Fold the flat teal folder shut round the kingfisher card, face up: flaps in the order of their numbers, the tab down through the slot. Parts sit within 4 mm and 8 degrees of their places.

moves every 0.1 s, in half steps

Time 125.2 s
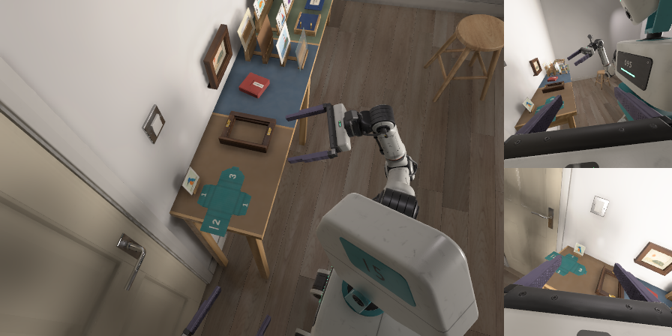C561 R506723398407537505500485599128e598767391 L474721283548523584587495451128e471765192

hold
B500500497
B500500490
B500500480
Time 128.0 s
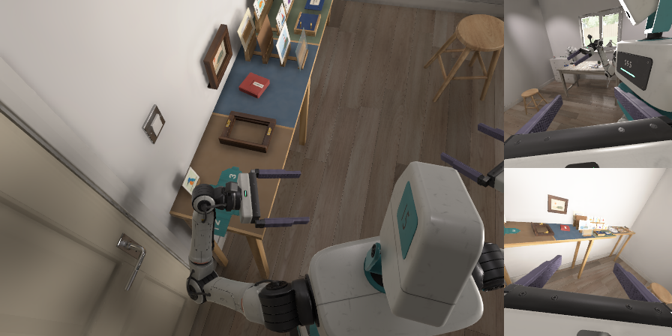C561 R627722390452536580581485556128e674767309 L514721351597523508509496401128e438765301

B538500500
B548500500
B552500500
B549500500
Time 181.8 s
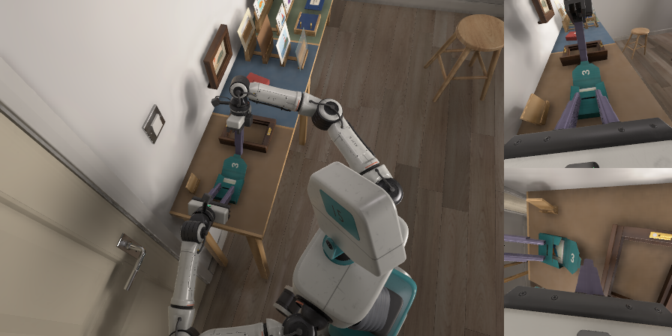C561 R461779421488591461527541587000e539738430 L450779387524557578596500471038e429756261

R497494491494500502500
R493488479488500502500
R491474469479500506500e497498499
R488464462473500508530
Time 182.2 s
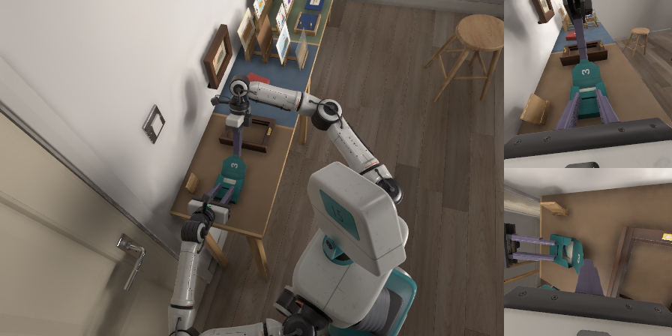C561 R460776417486587453526549583000e539738429 L450779387524557578596500471038e429756261

R490474474472500510500
R494496483474500510540 L499504503
R493508481475500507540
R490508467477500506530
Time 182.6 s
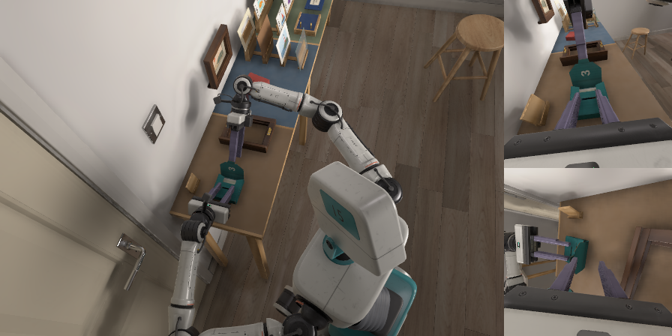C561 R458774411480573435522568570062e540742431 L450779387524557578596500471038e429756261

R488512462481500505500
R488516462487500505500
R488516462491500503500
R488516462
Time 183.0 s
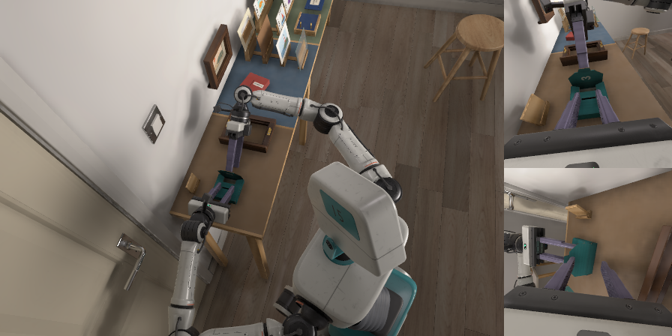C561 R455777403478566428520575563064e541748433 L450779387524557578596500471038e429756261

R488510462504500499500
R488504462511500496500
R488500468519500495500
R491498476525500493500
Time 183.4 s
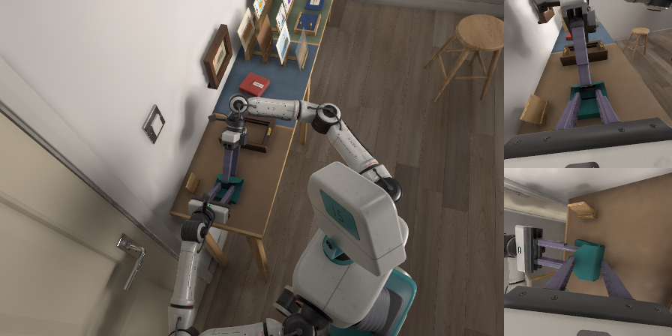C561 R452778395480574436522567571064e539746432 L450779387524557578596500471038e429756261

R497500486523500492500
R497500492521500493500
R499502496519500495500 L500504500
R498500494519500495500
